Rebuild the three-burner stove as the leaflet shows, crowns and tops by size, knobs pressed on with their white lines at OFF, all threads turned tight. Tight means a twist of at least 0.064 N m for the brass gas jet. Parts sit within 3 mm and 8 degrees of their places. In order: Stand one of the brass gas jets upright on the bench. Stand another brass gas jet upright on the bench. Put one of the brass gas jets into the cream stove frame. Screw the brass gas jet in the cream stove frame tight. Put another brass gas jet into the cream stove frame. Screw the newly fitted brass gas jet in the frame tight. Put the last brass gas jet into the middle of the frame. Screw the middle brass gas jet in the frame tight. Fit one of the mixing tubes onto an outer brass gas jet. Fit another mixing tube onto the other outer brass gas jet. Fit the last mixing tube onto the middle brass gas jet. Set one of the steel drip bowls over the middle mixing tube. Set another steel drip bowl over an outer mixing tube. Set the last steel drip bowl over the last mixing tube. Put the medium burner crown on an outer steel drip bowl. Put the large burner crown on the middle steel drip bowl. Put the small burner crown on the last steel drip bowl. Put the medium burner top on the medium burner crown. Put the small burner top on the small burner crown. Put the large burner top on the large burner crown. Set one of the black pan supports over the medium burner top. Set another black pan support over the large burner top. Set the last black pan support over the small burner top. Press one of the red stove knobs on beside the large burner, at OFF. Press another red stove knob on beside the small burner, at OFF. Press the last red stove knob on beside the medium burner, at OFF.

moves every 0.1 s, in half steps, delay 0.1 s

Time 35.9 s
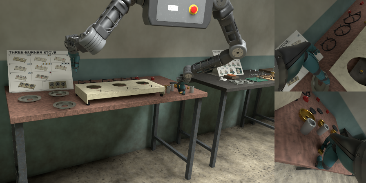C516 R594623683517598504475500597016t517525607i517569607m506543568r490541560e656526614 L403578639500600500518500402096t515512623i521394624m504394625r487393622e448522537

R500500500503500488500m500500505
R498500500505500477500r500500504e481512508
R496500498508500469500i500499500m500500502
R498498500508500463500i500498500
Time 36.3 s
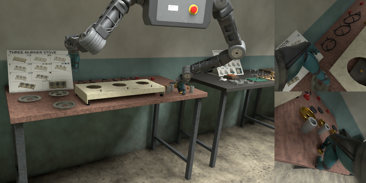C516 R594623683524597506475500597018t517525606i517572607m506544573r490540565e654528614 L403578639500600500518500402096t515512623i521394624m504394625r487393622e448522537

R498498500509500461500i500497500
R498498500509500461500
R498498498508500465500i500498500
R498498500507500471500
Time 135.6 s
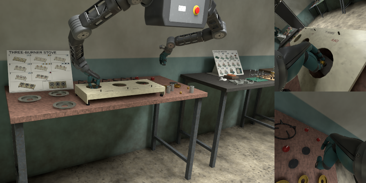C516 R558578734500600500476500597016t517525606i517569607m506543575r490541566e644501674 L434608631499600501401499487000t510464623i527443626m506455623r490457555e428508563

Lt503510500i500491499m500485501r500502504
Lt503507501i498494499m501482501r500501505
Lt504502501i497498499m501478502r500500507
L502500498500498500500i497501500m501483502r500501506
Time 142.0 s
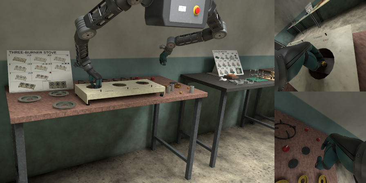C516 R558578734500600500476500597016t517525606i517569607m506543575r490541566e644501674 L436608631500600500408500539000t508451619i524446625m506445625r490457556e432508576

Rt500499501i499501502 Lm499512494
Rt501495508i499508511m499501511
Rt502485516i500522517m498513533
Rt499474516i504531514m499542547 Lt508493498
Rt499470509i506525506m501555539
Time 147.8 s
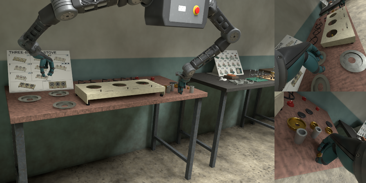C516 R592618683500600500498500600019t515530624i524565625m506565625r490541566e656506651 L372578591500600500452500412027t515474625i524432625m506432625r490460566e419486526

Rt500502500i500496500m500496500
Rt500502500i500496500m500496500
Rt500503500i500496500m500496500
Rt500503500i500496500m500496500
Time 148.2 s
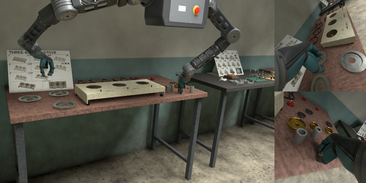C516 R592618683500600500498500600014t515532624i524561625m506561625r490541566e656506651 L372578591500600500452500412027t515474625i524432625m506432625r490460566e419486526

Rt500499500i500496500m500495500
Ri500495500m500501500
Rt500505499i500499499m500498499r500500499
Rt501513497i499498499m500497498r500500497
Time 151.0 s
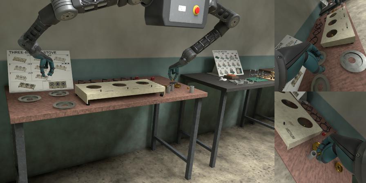C516 R573593682500600501418500557007t516536624i524557625m505558625r489543556e658481669 L372578591500600500452500412027t515474625i524432625m506432625r490460566e419486526

R474500499498460500500
R472500499500460500500t501510497m500494497
R472498499500460500500
R473500497500460500500
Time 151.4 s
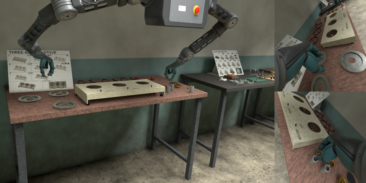C516 R568593682500600500406500533007t516536624i524557625m505558625r489543556e655482671 L372578591500600500452500412027t515474625i524432625m506432625r490460566e419486526

R474498499500460500500
R474500499500460500500
R474498499500462500500e475502527
R474500499500462500500
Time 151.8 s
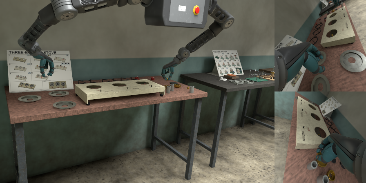C516 R562593681500600501400500506007t516536624i524557625m505557625r489543556e651483676 L372578591500600500452500412027t515474625i524432625m506432625r490460566e419486526

R473500495498460500500
R472498499500458500500
R471498497500458500500
R471500497500460500500
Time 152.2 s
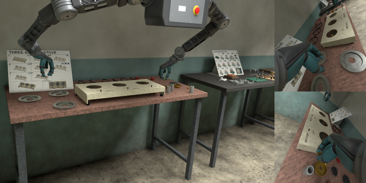C516 R557593681500600501402500480007t516536624i524557625m505557625r489543556e645484681 L372577591500600500452500412027t515474625i524432625m506432625r490460566e419486526

R471500497498460500500
R472498499498460500500
R472498499500460500500
R471498497500460500500
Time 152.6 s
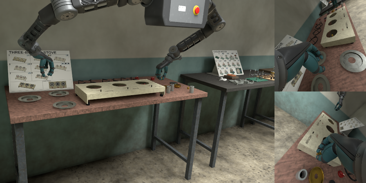C516 R551593681500600500411500453007t516536624i524557625m505557625r489543556e640489684 L372578591500600500452500412027t515474625i524432625m506432625r490460566e419486526

R471500497500460500500
R472500499500460500500e458518519
R474500499500460500500
R474500501500460500500
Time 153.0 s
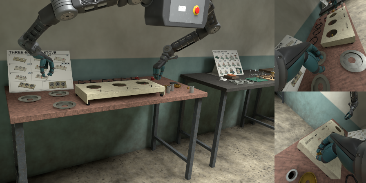C516 R546593680500600500428500431007t516536624i524557625m505557625r489543556e632493687 L372578591500600500452500412027t515474625i524432625m506432625r490460566e419486526

R474500499500460500500
R472500499500460500500
R472500499500460500500
R474500499500460500500
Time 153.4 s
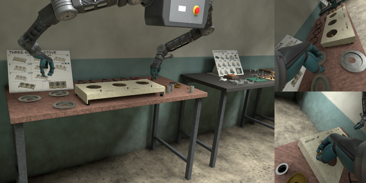C516 R540593680499600500450500414007t516536624i524557625m505557625r489543556e623497690 L372578591500600500452500412027t515474625i524432625m506432625r490460566e419486526

R473500497502460498500
R472500499502460498500
R472500499500460500500
R472498499500460500500e443506511
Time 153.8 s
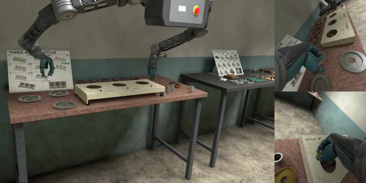C516 R535593680500600500475501403007t516536624i524557625m505557625r489543556e613501692 L372578591500600500452500412027t515474625i524432625m506432625r490460566e419486526

R473500497500460500500t499511497i499496499e441504509
R472498499500460500500
R472500499500460500500
R472500499500460500500
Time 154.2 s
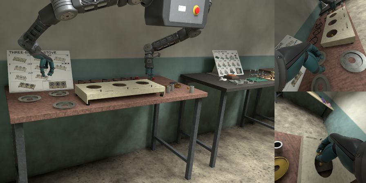C516 R529593679500600500503500400007t516536624i524557625m505558625r489543556e601502693 L371577591500600500452500412027t515474625i524432625m506432625r490460566e419486526

R473500497500460500500
R474500499502462498500t501510496i498495498
R474500499502460498500
R476504499500460500500
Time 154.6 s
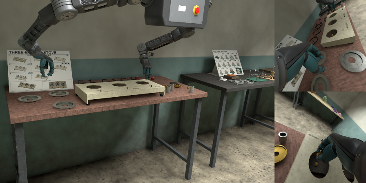C516 R523593679500600500533500406007t515536624i524557625m505558625r489543556e587504692 L372578591500600500452500412027t515474625i524432625m506432625r490460566e419486526

R478506499500460500500
R480512498500460500500
R480516498500460500500e446500490
R484528500500464500500 Le498494500
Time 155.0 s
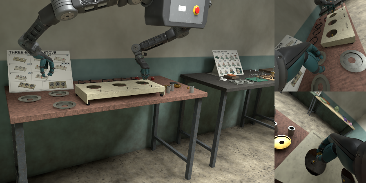C516 R519594679500600500555500417007t516536624i523558625m505558625r489543556e579504691 L372578591500600500452500412027t515474625i524432625m506432625r490460566e419486526

R488538501502470500500
R494530499500480500500
R498514496
Rt500510497
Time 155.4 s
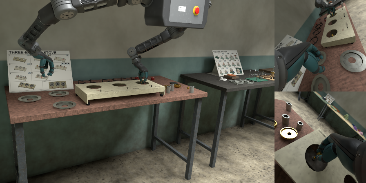C516 R517600679500600500572500430007t516536624i523558625m505558625r489543556e570506688 L371577591500600500452500412027t515474625i524432625m506432625r490460566e418485526

hold
R500500500
R500508502502500500500
R500522502
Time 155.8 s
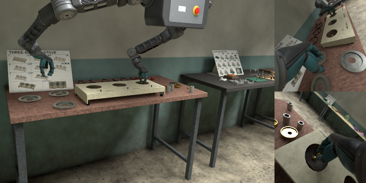C516 R517601679500600500572500431007t516536624i523557625m505558625r489543556e570506687 L372578591500600500452500412027t515474625i524432625m506432625r490460566e418485526

R498530500502500502500
R498526500
R500518502
R500516502
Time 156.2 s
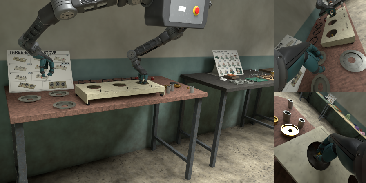C516 R517605679499600501572501431007t516536624i523557625m505558625r489543556e569508685 L372578591500600500452500412027t515474625i524432625m506432625r490460566e418485526

R500512500
hold
Rt499511496i500495498
Rt499510497
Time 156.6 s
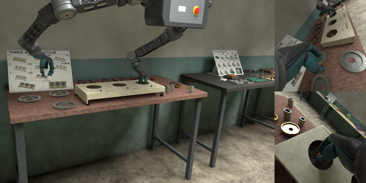C516 R517608679499600501572501431007t516535624i523557625m505558625r489543556e568509684 L372578591500600500452500412027t515474625i524432625m506432625r490460566e418485526

hold
R500500500500502500500i499496499
R500500500500514500500
R500500500500532500500
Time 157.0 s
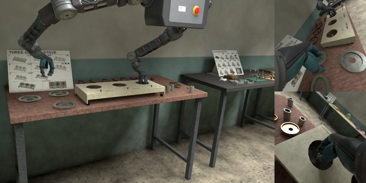C516 R517608679499600501572501430007t515535624i524557625m505558625r489543556e568509684 L372578591500600500452500412027t515474625i524432625m506432625r490460566e418485526

R500500500500562500500
R500500498500588500500e560506513
R500502498500604502500i499497499
R500502498498610502500
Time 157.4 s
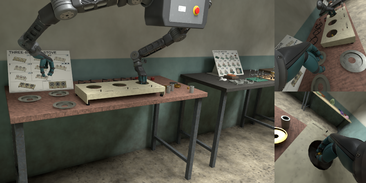C516 R517608679500600502532502405007t514535624i524557625m505558625r489543556e575511686 L372578591500600500452500412027t515474625i524432625m506432625r490460566e418485526

R500500498498610502500e602504508
R500500498498610502500t501511497i499496499
R498500498500608502500t501513496i499495499m500494498
R498502498500608502500t501510497i499496499m500495498e590492495
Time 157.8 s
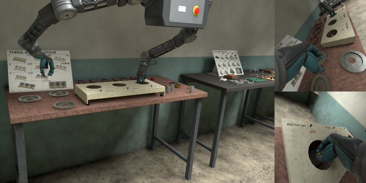C516 R517608679500600501458501409007t514535624i524557625m505557625r489543556e594511688 L372578591500600500452500412027t515474625i524432625m506432625r490460566e418485526

R498502498500598502500t501511496
R498502500500586502500t501513496i498495498m500494497e564502482
R498502500500576502500t502515495m500493497e559518469
R498500500500564502500
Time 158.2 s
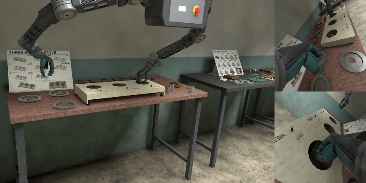C516 R517608679500600501412501453006t515535624i524556625m506557625r489543556e610510686 L372578591500600500452500412027t515474625i524432625m506432625r490460566e418485526

R498500500500552502500e535520470
R498502498500554502500e536538447
R498502498500562502500t500509497i499496499m500496498
R498500498500572500500t500512496i499495498m500495498
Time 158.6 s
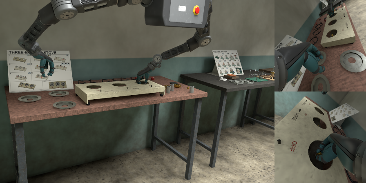C516 R517608679499600501400499491006t515535624i524557625m505557625r489543556e618515679 L372578591500600500452500412027t515474625i524432625m506432625r490460566e418485526

R496500500500580500500t501514495m500494497
R496500500500590500500i499494498
R496500502500600502500t502515495i499495498
R498500502500606502500
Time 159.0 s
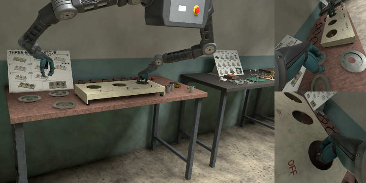C516 R517608679499600500411499545006t515535624i524556625m505557625r489543556e624528659 L372578591500600500452500412027t515474625i524432625m506432625r490460566e418485526

R498500502502610500500
R498500504502612498500
R498500502500612498500e408534416
R498500502500610500500e414518488
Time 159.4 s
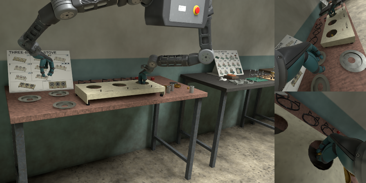C516 R517608679499600501465499594006t515535624i524556625m505557625r489543556e614540629 L372578590500600500452500412027t515474625i524432625m506432625r490460566e418485526

R500498502502592500500e431510526
R500498502502566498500e447504526
R500498502500536498500
hold
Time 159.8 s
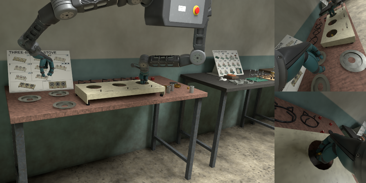C516 R517608679499600502521499598006t515535624i524556625m505557625r489543556e600543629 L371577590500600500452500412027t515474625i524432625m506432625r490460566e418485526

hold
Rt501513496
Rt501506498i499498499m500497499
Rt500499500i500501500m500501500
Rt500498500i500503500m500503500
Rt500496500i500505500m500505500
hold
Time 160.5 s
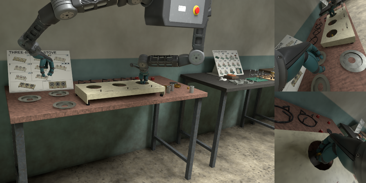C516 R517608679499600502523499597010t515533624i524558625m505558625r489543556e599543629 L371577591500600500452500412027t515474625i524432625m506432625r490460566e418485526

hold
R500502498i500502500r500499502
Rm500501500r500499505
R500502498500490500500m501502500r501497506e513498521
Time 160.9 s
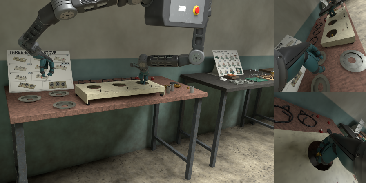C516 R517608679499600502523499597017t515530624i524562625m505562625r489543556e599543629 L372578591500600500452500412027t515474625i524432625m506432625r490460566e418485526

R500506500500474500500i500501500r501498506e530494535
R502506504500444498500r501499505
R502504500500416498500r500500504
R500500498500396500500e590464580
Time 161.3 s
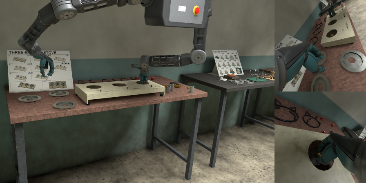C516 R517609679500600501505499600018t515530624i524563625m506564625r490540563e604542635 L371577591500600500452500412027t515474625i524432625m506432625r490460566e418485526

R502500500500390500500
R500500502500390500500
R500500500498390500500e547432611
R498500498498392500500
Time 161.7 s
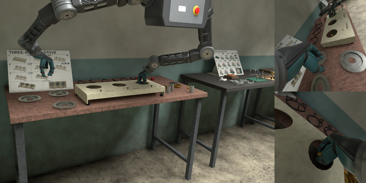C516 R517609679500600502438499578019t515530624i524564625m506564625r490540566e620534652 L372578591500600500452500412027t515474625i524432625m506432625r490460566e418485526

R500498502500396500500
R500498500498408500500
R502500502498426500500
R500500502498438500500e458430586
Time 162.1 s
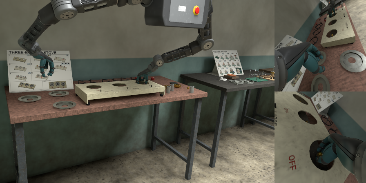C516 R517609678500600502402499519019t515530624i524564625m506564625r490540566e621519674 L372578591500600500452500412027t515474625i524432625m506432625r490460566e418485526

R500500498498444500500
R500498502498448498500
R501500506500454498500
R501500506500456498500e452462534
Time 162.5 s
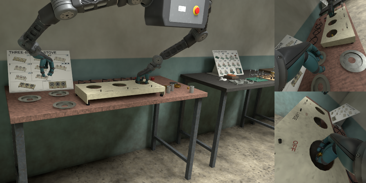C516 R517609678499600501402500480019t515530624i524564625m506564625r490540566e612506689 L372578591500600500452500412027t515474625i524432625m506432625r490460566e418485526

R498500502500456500500e475496507
R498498498498452500500e493522489
R498498496498452500500e498534480
R500498498500448500500
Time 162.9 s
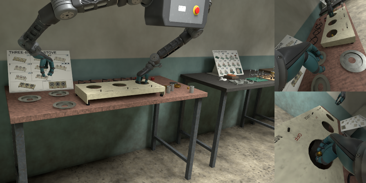C516 R517609679500600502413500452019t515530624i524564625m506564625r490540566e605503692 L372578591500600500452500412027t515474625i524432625m506432625r490460566e418485526

R500500500500430500500
R498500502500408500500
R496500500500396498500
R498498500502392498500
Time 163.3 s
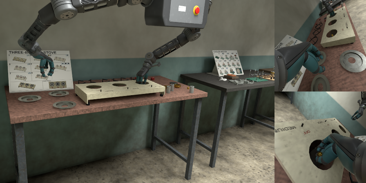C516 R517609679499600501444500417019t515530624i524564625m506564625r490540566e599508690 L372578591500600500452500412027t515474625i524432625m506432625r490460566e418485526

R500500500502390498500e395498494
R500500502502390498500
R498500504502390498500
R500500502502392498500e411490482
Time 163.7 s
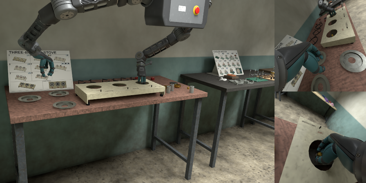C516 R517609679499600501515501401019t515530624i524564625m506564625r490540566e580509688 L372578591500600500452500412027t515474625i524432625m506432625r490460566e418485526

R500500502502412498500
R500500502502440498500
R502500502502470498500
hold
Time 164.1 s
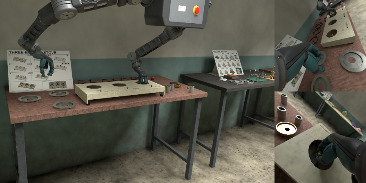C516 R517609679499600500569501427019t515530624i524564625m506564625r490540566e567507685 L371577591500600500452500412027t515474625i524432625m506432625r490460566e418485526

R498500500502498500500
Rt500504500i500497500m500496500
hold
Rt500504500i500496500m500496500
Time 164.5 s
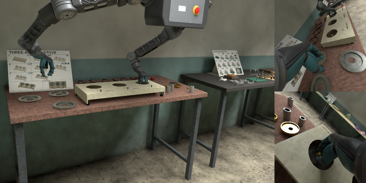C516 R517609679499600501572501431018t515531624i524563625m506563625r490540566e566507685 L372578591500600500452500412027t515474625i524432625m506432625r490460566e418485526

Rt500504500i500496500m500495500
Rt500499500
Ri500496500m500501500
Rt500506498i499499499m500499499
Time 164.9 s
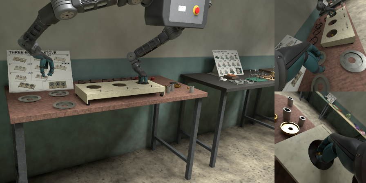C516 R517609679499600501572501431011t515533625i524559625m506558626r490540566e566507685 L372578591500600500452500412027t515474625i524432625m506432625r490460566e418485526

R500500502t501513496i499497499m500496498r500500498
R500500502500502500500r500500497
R500500500500514500500t501510497i499495498m499495498
R502500500500532500500m499495498r500500497
R502500500500562500500r500500497
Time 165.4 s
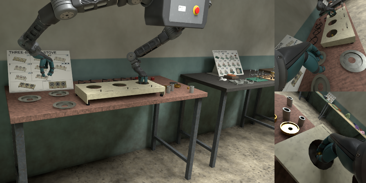C516 R516609679499600501570501428008t515535624i524559625m506558625r490540563e566507685 L371577591500600500452500412027t515474625i524432625m506432625r490460566e418485526

R502500500500588502500e565506519
R502500500500604502500r500500497
R500500498498608502500t502511497m500496498
R500500498498610502500t502512496i499494498m500495497r500501497e600502512
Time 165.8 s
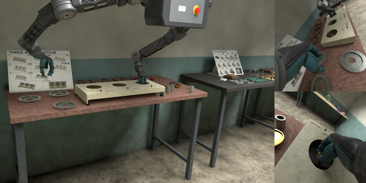C516 R517609679500600502523502403008t514535624i524558625m506557625r490540560e577509688 L372577591500600500452500412027t515474625i524432625m506432625r490460566e418485526

R500500498498610502500t502514495m500494497
R500500498500610502500m500495498
R500500498500608502500i498494498r500501499e591488501
R500498498500592502500t502513496
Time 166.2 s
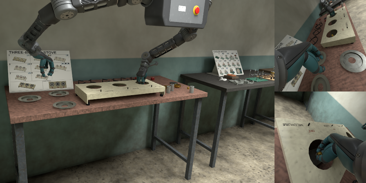C516 R517609679500600502450502413007t515536624i524558625m506557624r490541557e597509689 L372578591500600500452500412027t515474625i524432625m506432625r490460566e418485526

R500500498500572502500
R498500498500560502500i498493498m500494497r500501499
R500500498500556502500
R500500498500550502500t501511497i499494498m500496498r500501499
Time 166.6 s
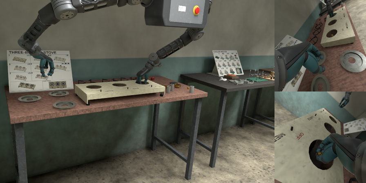C516 R517609679500600502412501452007t515536624i523558625m506557624r490542556e607506690 L372578591500600500452500412027t515474625i524432625m506432625r490460566e418485526

R500500498498546502500t501509497m500497499e532518478
R498500496498548502500i499495498
R498500498500554500500
R498500498500558500500t502510497m500496498
